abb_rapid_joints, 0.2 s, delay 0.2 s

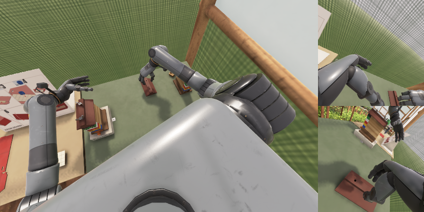R joints 17 35 -15 89 70 -78 -62, 544 -240 73, 1 0 -100, 22 97 0, 40, tips 17 18 124, 26 75 125, 6 75 125, -13 40 66. L joints 17 28 -15 99 67 -53 50, 617 88 211, -9 -91 -39, -97 -2 25, 96, tips 17 13 122, 29 -106 123, 6 -107 125, -18 -107 121. Torso joints 760. Base. Camera 101 -34 692, 35 -24 -91, -57 -83 0
T_ROB_R: MoveAbsJ [17.0,35.2,-14.8,89.5,70.2,-78.1,-61.8], vmax, fine, tool0;
T_ROB_R: g_MoveTo 39.8;
T_ROB_R: Set_thumb [17.0,18.5,123.8];
T_ROB_R: Set_index [26.1,74.9,124.6];
T_ROB_R: Set_middle [5.6,74.7,124.7];
T_ROB_R: Set_ring [-13.1,40.0,66.2];
T_ROB_L: MoveAbsJ [16.6,28.1,-15.4,99.2,67.2,-53.0,49.6], vmax, fine, tool0;
T_ROB_L: g_MoveTo 96.0;
T_ROB_L: Set_thumb [16.8,12.6,122.0];
T_ROB_L: Set_index [29.1,-106.0,123.5];
T_ROB_L: Set_middle [5.6,-106.9,124.6];
T_ROB_L: Set_ring [-18.0,-107.0,121.0];
Set_torso [760.4];
Set_base [0.0,0.0,0.0];

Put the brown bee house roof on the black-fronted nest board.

T_ROB_R: MoveAbsJ [17.0,34.7,-15.1,88.7,70.0,-77.4,-62.4], vmax, fine, tool0;
T_ROB_R: Set_thumb [16.9,18.5,123.8];
T_ROB_R: Set_index [26.5,75.1,124.6];
T_ROB_R: Set_middle [5.6,74.4,124.7];
T_ROB_R: Set_ring [-13.2,40.0,66.3];
T_ROB_L: MoveAbsJ [16.7,28.1,-15.3,99.1,67.3,-53.0,49.5], vmax, fine, tool0;
